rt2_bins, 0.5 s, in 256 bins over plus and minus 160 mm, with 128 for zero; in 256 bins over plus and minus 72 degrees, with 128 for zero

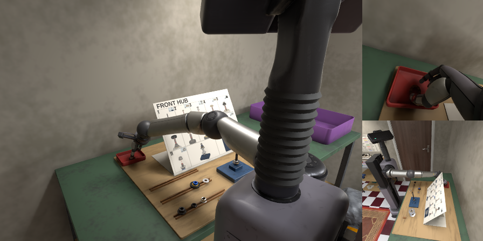R 737 -164 37, 22 28 -93, 78 -62 0, 21, tips 13 15 104, 12 60 105, 6 37 55, -9 35 50. Base. Camera -52 297 549, 67 -65 -37, -70 -72 -1

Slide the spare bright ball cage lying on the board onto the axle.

0 61 164 157 127 129 160 185 127 129 128 128 130 128 127 128 132 128 127 132 128 128 128
